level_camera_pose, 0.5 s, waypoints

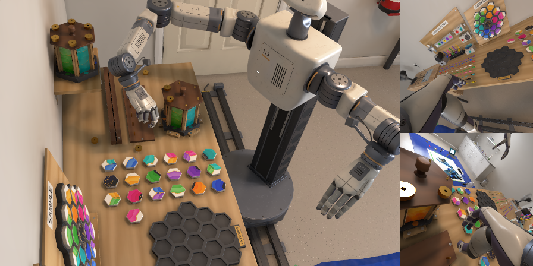R -78 1088 1028, 1 100 -8, 77 -6 -64, 35, tips 15 22 124, 24 72 125, 6 72 126, -10 41 66, -22 39 60. L 464 890 607, 0 100 0, 77 0 64, 96, tips 15 12 123, 21 -106 124, 4 -106 125, -13 -107 122, -28 -104 102. Base. Camera 1197, 8 74 67, 99 -11 0
R480772507501600492577494436035t500500500i500500500m500500500r500500500l500500500 L616722402500600500577500564096t500500500i500500500m500500500r500500500l500500500 B500500500

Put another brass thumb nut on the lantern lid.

R475786495503599487600497500036i500499500m500499500
